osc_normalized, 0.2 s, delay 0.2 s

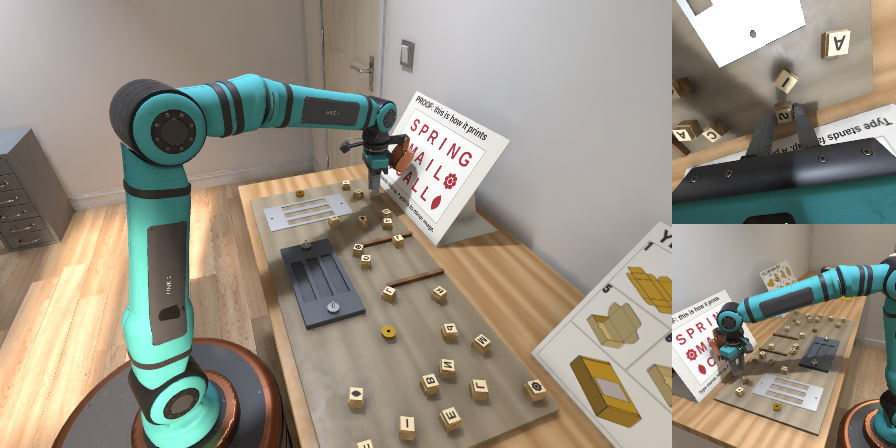R 607 427 868, 0 0 -100, -9 100 0, 29. Camera 424 -503 1419, 6 81 -58, 100 -9 -2

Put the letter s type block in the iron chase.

[0.000, 0.000, 0.000, 0.000, 0.000, 0.000, 0.47]
